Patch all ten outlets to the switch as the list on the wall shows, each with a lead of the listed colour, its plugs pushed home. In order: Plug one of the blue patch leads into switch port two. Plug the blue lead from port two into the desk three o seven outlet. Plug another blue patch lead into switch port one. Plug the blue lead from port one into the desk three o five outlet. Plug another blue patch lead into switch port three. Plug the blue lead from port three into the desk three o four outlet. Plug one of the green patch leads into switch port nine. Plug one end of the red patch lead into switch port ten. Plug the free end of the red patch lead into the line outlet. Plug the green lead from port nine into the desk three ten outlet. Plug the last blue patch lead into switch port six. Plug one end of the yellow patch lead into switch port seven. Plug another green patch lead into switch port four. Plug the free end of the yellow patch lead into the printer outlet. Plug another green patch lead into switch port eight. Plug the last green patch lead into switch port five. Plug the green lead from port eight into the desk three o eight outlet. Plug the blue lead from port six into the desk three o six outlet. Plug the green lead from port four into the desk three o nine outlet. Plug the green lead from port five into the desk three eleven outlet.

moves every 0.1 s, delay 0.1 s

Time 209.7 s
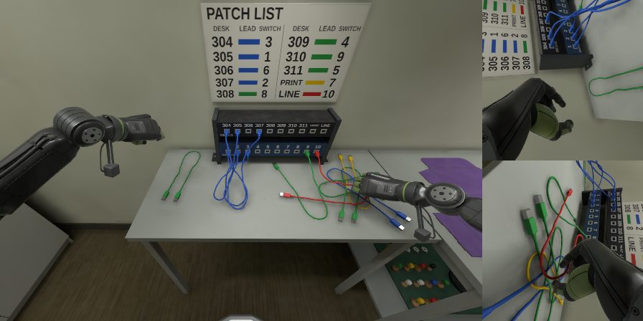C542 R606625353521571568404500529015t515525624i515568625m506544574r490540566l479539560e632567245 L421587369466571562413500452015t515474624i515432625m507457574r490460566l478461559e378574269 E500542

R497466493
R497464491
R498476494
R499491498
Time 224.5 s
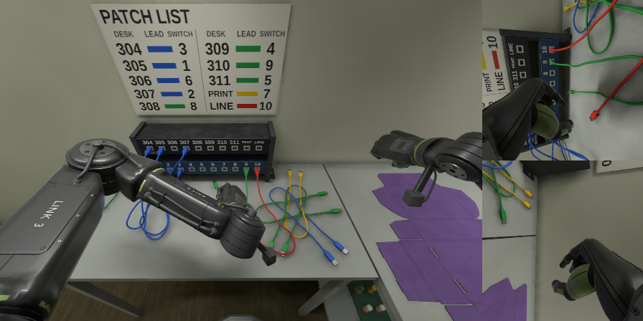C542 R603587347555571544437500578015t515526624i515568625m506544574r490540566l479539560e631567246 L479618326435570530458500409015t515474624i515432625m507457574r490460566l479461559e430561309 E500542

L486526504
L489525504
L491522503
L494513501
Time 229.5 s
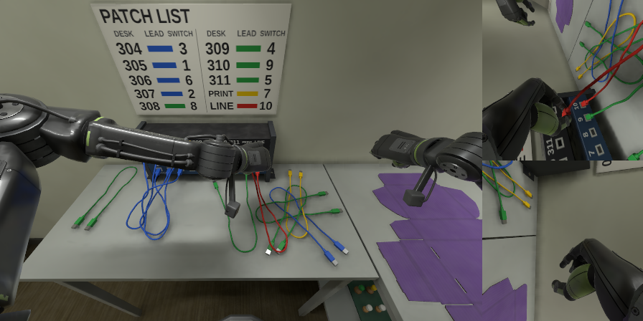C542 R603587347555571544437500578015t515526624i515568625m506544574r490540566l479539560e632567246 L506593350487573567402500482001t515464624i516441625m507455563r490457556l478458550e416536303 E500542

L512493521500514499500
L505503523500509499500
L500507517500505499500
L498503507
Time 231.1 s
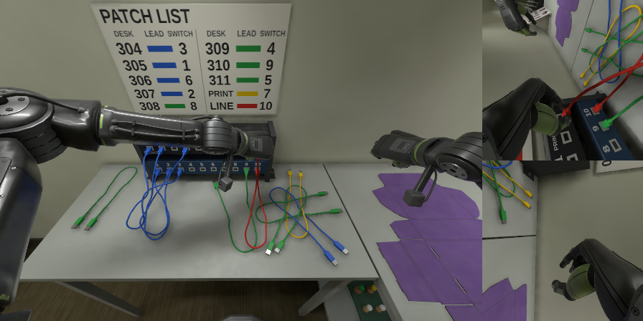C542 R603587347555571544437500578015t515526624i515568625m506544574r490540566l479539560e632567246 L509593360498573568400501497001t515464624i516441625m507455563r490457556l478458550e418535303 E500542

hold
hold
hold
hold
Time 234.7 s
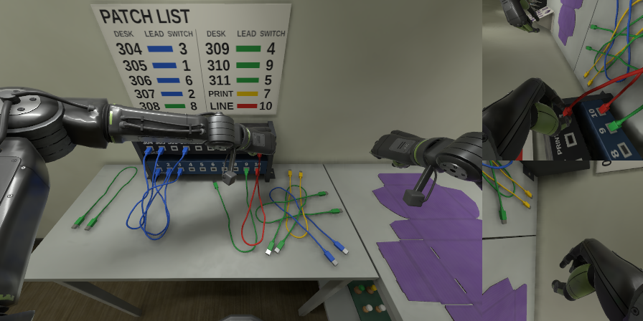C542 R603587347555571544437500578015t515526624i515568625m506544574r490540566l479539560e632568246 L512592365500573568400503497002t514465624i516442625m507455563r490457556l478458550e421536304 E500542

hold
hold
hold
hold
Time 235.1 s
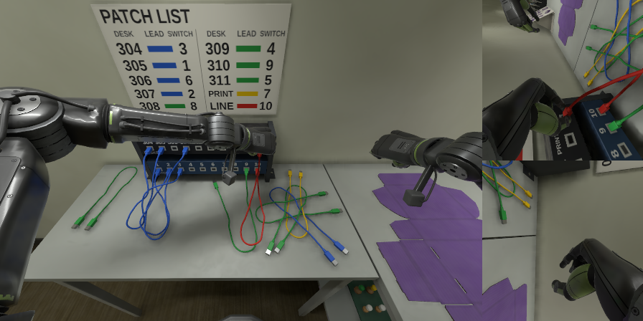C542 R603587347555571544437500578015t515526624i515568625m506544574r490540566l479539560e632568246 L512592365500573568400503497002t514465624i516442625m507455563r490457556l478458550e421536304 E500542

hold
L498499500
L497500501
L497499501t503485495i502513495
L497497500
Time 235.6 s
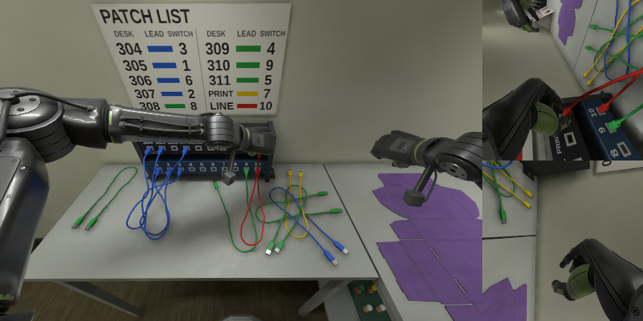C542 R603587347555571544437500578015t515526624i515568625m506544574r490540566l479539560e632568246 L511592365500573568400503497002t514465624i516441625m507455563r490457556l478458550e420536304 E500542

L498497499
L500497499
L500498499
L500499499
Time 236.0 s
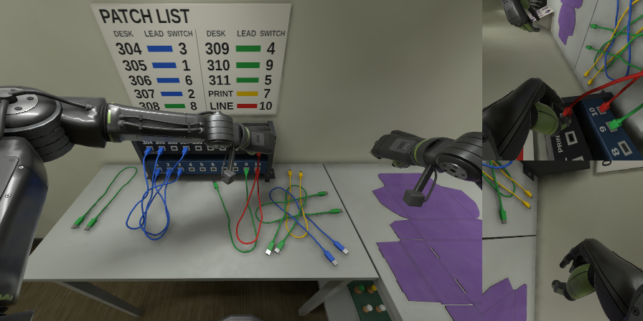C542 R603587347555571544437500578015t515526624i515568625m506544574r490540566l479539560e632567246 L511592365500573568400503497002t515465624i516441625m507455563r490457556l478458550e420535304 E500542

hold
L499500499
hold
hold
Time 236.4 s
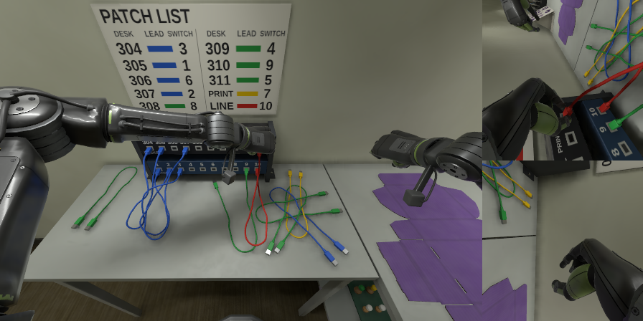C542 R603587347555571544437500578015t515526624i515568625m506544574r490540566l479539560e632567246 L511592365500573568400503497002t515465624i516442625m507455563r490457556l478458550e421536304 E500542

hold
hold
hold
hold
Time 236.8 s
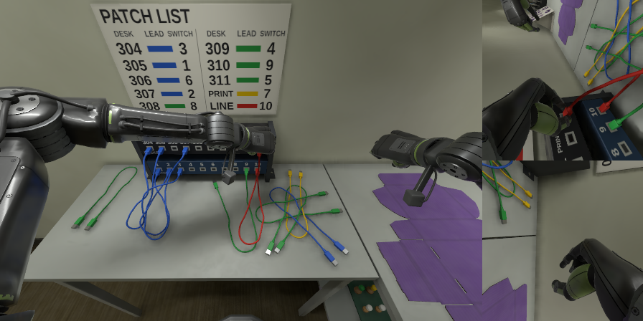C542 R603587347555571544437500578015t515526624i515568625m506544574r490540566l479539560e632567246 L511592365500573568400503497002t515465624i516442625m507455563r490457556l478458550e420536304 E500542

hold
hold
hold
hold
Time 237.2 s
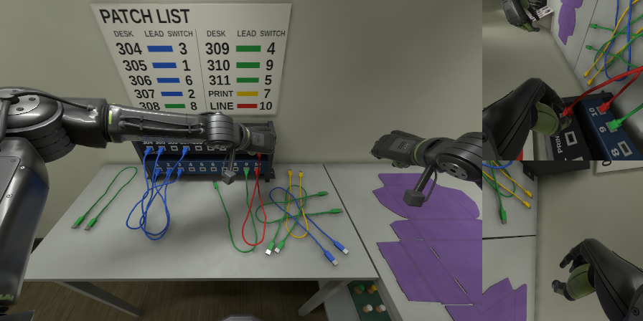C542 R603587347555571544437500578015t515526624i515568625m506544574r490540566l479539560e632567246 L511592365500573568400503497002t515465624i516442625m507455563r490457556l478458550e420536304 E500542

L499498501t503484494i503514495
L500498503t503483494i503515495
L500498504i503515494
L499499504
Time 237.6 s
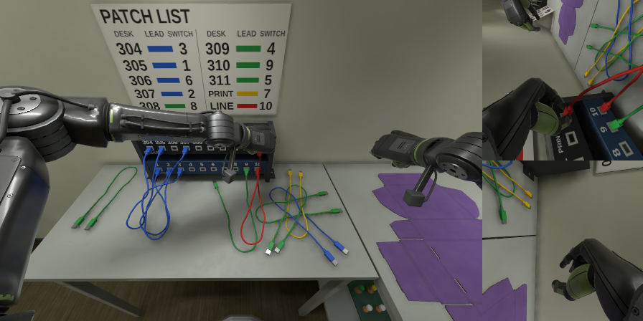C542 R603587347555570544437500578015t515526624i515568625m506544574r490540566l479539560e632567246 L512592366500573568400503497001t517465624i517441625m507455563r490457556l478458550e421535304 E500542

L498499503
hold
hold
hold
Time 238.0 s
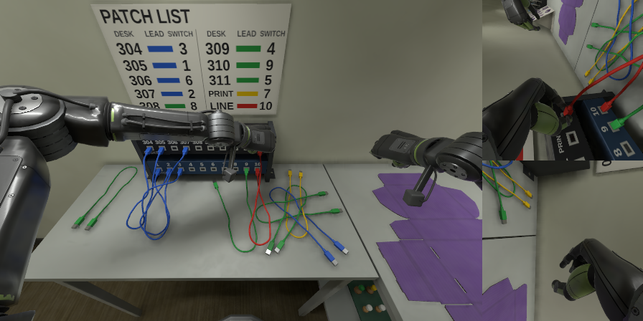C542 R603587347555571544437500578015t515526624i515568625m506544574r490540566l479539560e632568247 L512592366500573568400503497001t517465624i517441625m507455563r490457556l478458550e421535304 E500542

hold
hold
hold
hold
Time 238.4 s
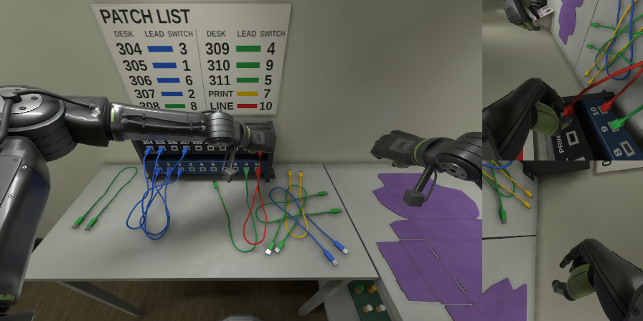C542 R603587347555571544437500578015t515526624i515568625m506544574r490540566l479539560e632568247 L512592366500573568400503497001t517465624i517441625m507455563r490457556l478458550e421535304 E500542

L499499499t500491497i500508497
L499500498t500501500i500501500
L499500498t500502500i500498500
L499500497
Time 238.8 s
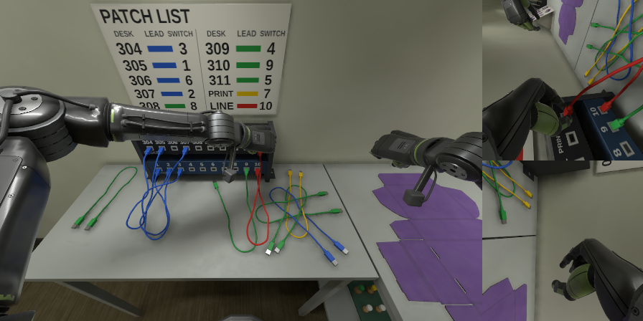C542 R603587347555571544437500578015t515526624i515568625m506544574r490540566l479539560e632568246 L512592366500573568400503497004t516467624i517440625m507455563r490457556l478458550e421535304 E500542

L499501493503500501500e498502500
L500501488507501501500e498505501
L500501485508501502500e496509501
L500501486507500502500e495510501
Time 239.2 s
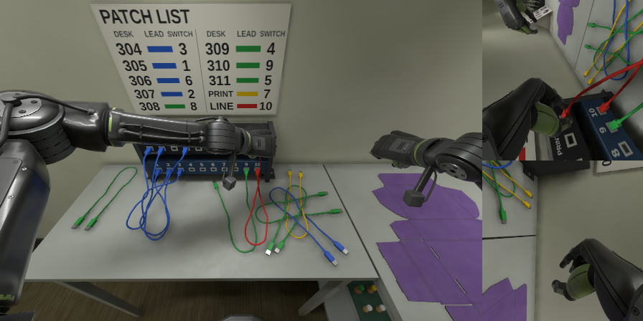C542 R603587347555570544437500578015t515526624i515568625m506544574r490540566l479539560e632567246 L512593362499567574400500498005t516467624i517439625m507455563r490457556l478458550e419538304 E500542

L500500492504500501500i500501500
L500498497502500500500t500501500i499500500m500501503r500502502l500501502
Lt499502500i499499500m500501507r500501504l500502505
Lm499501509r500502507l500501504
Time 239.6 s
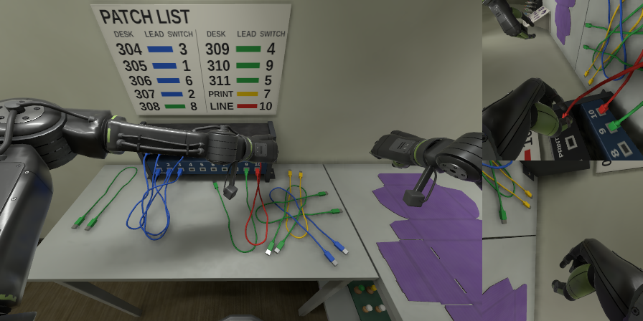C542 R603587347555571544437500578015t515526624i515568625m506544574r490540566l479539560e632567246 L512593360498564577400500498005t516468624i516439625m507456566r490458558l478459552e419540304 E500542

L498499499t498496501i499502501m499500509r500502508l501501507
Lt499496501
Lt500495500i500504500
Lt500494500i501506500
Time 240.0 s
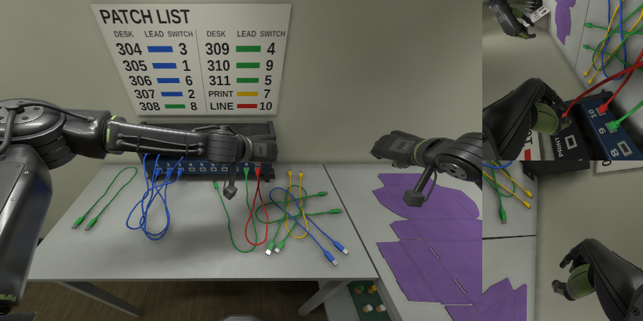C542 R603587347555571544437500578015t515526624i515568625m506544574r490540566l479539560e632567246 L512593360498564577400500498001t515465625i516441626m506456574r490460565l479461559e419540304 E500542

Lt500494500i501506500
Lt500499500i501505500
Lt500495498i501505498
Lt501484494i502516494m500500497r500499498l500500499
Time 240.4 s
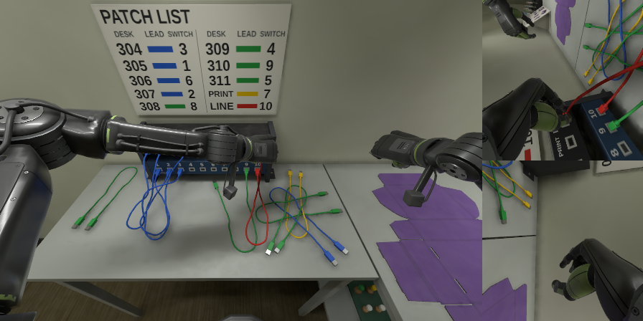C542 R603587347555571544437500578015t515526624i515568625m506544574r490540566l479539560e632567246 L512593360498564577400500498000t515463625i517445626m506456574r490460566l479461559e419540305 E500542

Lt502475491i504522491r500500497l500500497
Lt501483495i503515495m500500497
Lt501486496i502512496m500500497r500500497
Lm500500497r500500497l501499498
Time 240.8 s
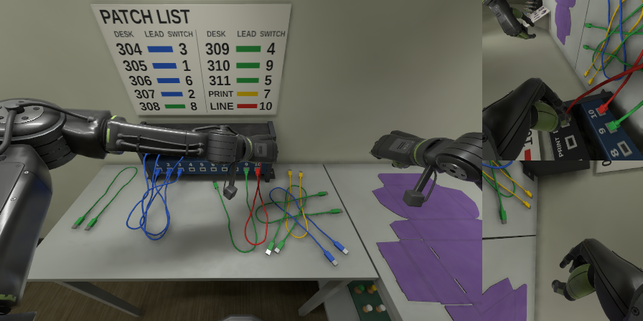C542 R603587347555570544437500578015t515526624i515568625m506544574r490540566l479539560e632567246 L512593360498564577400500498000t515462625i516445626m506456570r490460562l479460556e419540305 E500542

Lm500500497l501499498
Lm500500497r500500497l501499498
Lm500500497l500500498
Lm500500497r500499497l500500498
Lm500500497l500500498
L499499500t501484494i502515494m500500497
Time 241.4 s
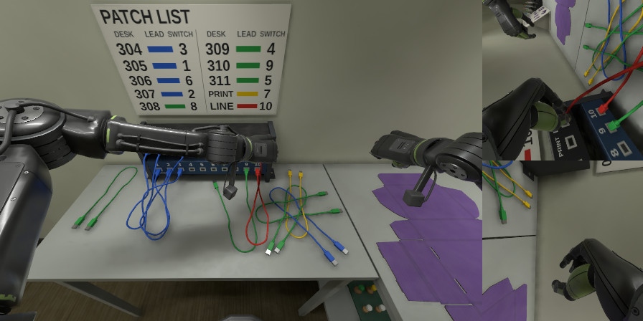C542 R603587347555571544437500578015t515526624i515568625m506544574r490540566l479539560e632567246 L512593360498564577400500498000t515462625i516445626m506456565r491459558l479459552e419540305 E500542

L499499503t502478491i504521491m500499498r499499499l500499499
L499499506t503474489i505525488
L499498508t503470486i506529485r499499499l500499499
L498498510t503469485i506530484r500499499
L497499512t501474489i505524489r500499500
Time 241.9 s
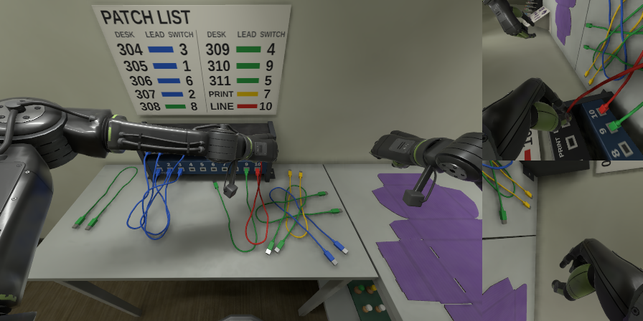C542 R603587347555570544437500578015t515526624i515568625m506544574r490540566l479539560e632568247 L512592362499565576400500498000t519461625i517448625m506455563r490458556l478458551e420539306 E500542

L496500513t498479492i503517493m500500501r500499501l500501501
L496500513t497485495i502512496m500501503r500500503l500501502
L495501513t496490497i501506498m500501504r500501503l501501503
L495502513m500501505r500501504l501501503
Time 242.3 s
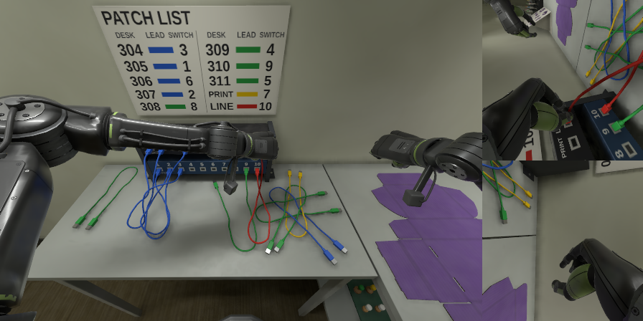C542 R603587348555570544437500578015t515526624i515568625m506544574r490540566l479539560e631568248 L513592363499565576400500499000t520462625i517449625m506456565r490458558l478459553e420539306 E500542

hold
hold
Lm500500502r500500502l500500502
hold
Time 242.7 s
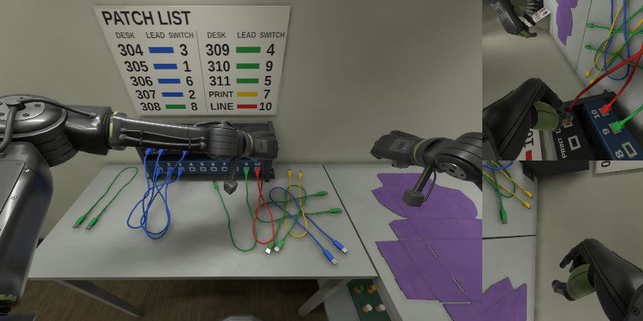C542 R603587348555570544437500578015t515526624i515568625m506544574r490540566l479539560e631568248 L513592363499565576400500499000t520462625i517448625m506456569r490459562l479460555e420538306 E500542

hold
L495502514
L495502516
L495502517
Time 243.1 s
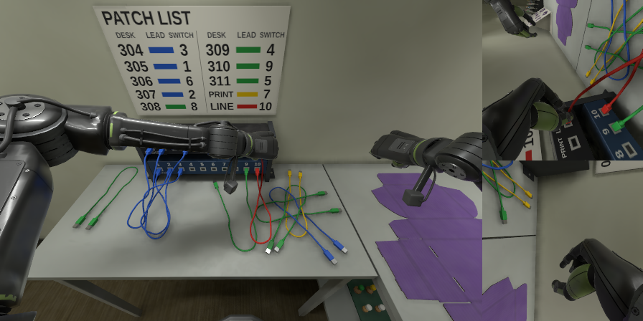C542 R603587348555570544437500578015t515526624i515568625m506544574r490540566l479539560e632568248 L513592363499565576400500499000t520462625i517448625m506456571r490459563l478460557e420538306 E500542

hold
hold
L494502518
hold
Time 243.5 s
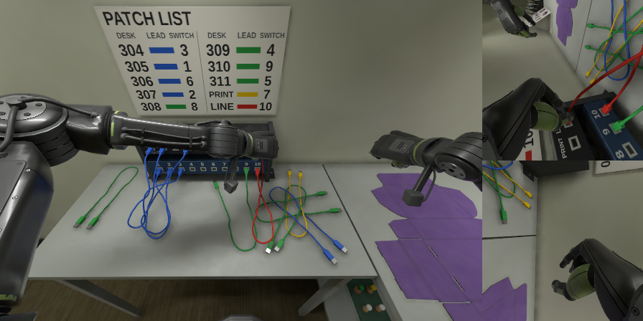C542 R603587348555570545437500578015t515526624i515568625m506544574r490540566l479539560e632568249 L513592364500565576400500499000t521462625i517449625m506456571r490459563l478460557e421538307 E500542

hold
hold
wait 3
L494501517
L493500517
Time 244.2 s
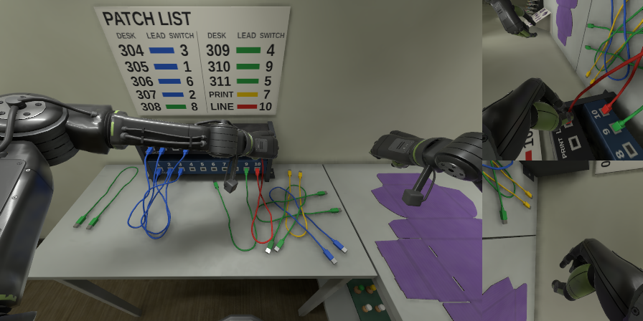C542 R603587348555570544437500578015t515526624i515568625m506544574r490540566l479539560e631568249 L513592364500565576400500499000t521462625i517449625m506456571r490459563l478460557e421538307 E500542

L493500516
hold
hold
hold
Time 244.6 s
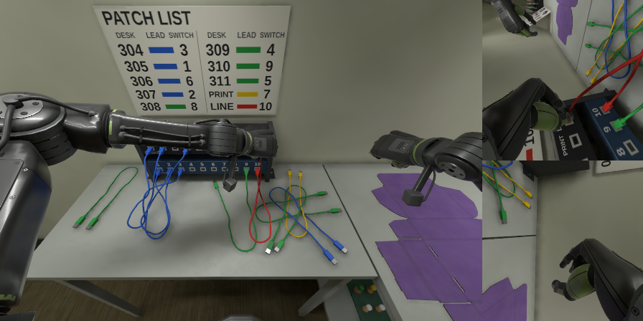C542 R603587348555570544437500578015t515526624i515568625m506544574r490540566l479539560e632568248 L512591364499565576400500499000t520462625i517449625m506456571r490459563l478460557e420538306 E500542

hold
hold
hold
hold
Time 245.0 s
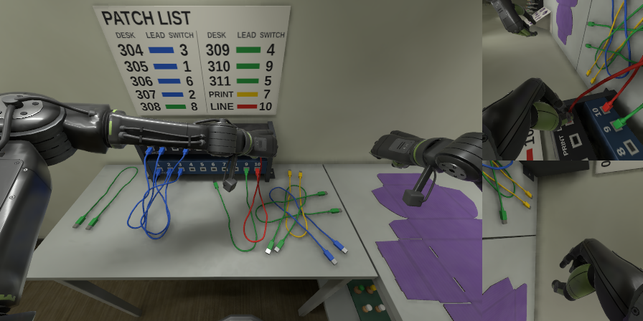C542 R603587348555570544437500578015t515526624i515568625m506544574r490540566l479539560e632568248 L512591364499565576400500499000t520462625i517449625m506456571r490459563l478460557e420538306 E500542

hold
hold
hold
L495499508t495490497r500501500
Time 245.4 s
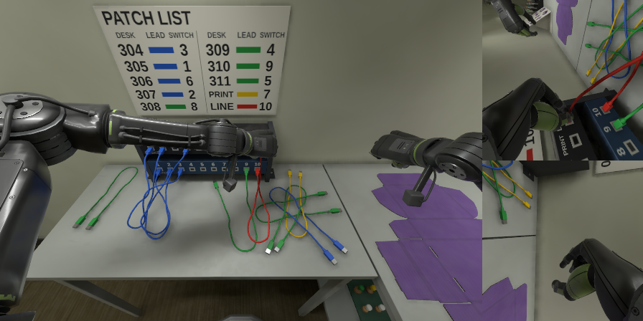C542 R603587348555570544437500578015t515526624i515568625m506544574r490540566l479539560e632568248 L512591364499565576400500499000t520462625i517449625m506456571r490459563l478460557e420538306 E500542

L494497504t495498498i499498500m500500501r500501501l501501501
Lt495508499i498489500m500500503r500500502l501501502
L496498504t496514500i498485500m500500504r500500502l500501502
Lt496515500i498483500r500500502l500500502
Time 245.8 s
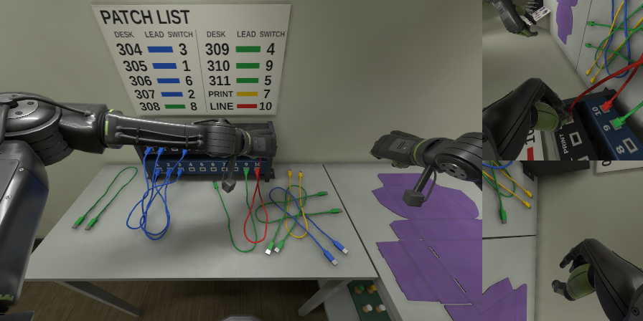C542 R603587347555571544437500578015t515526624i515568625m506544574r490540566l479539560e631568247 L511591363499565576400500498000t517463624i516446625m506456572r490459564l479461558e419537304 E500542

L497498499i499484500m500500501
L495487483500498500500t500503500i500495500
L489476471499495500500i500500501
L473484479499491500500
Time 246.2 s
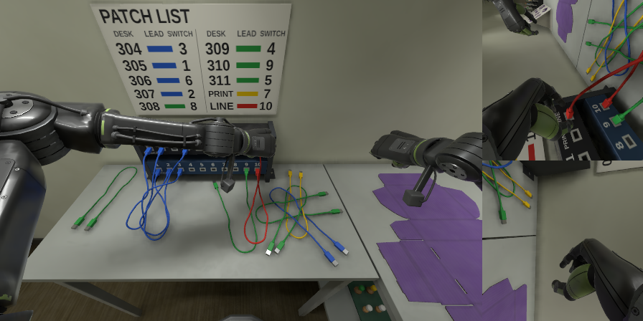C542 R603587347555571544437500578015t515526624i515568625m506544574r490540566l479539560e632567246 L509585357496565576400500494017t515475624i515430625m506456574r490459566l479461560e416534301 E500542

R499498498 L458502493498487500500i500503500e474501489
L458522501497487499500e477514493
L464534503498489499500e482525497
L468540502498491500500e485530498
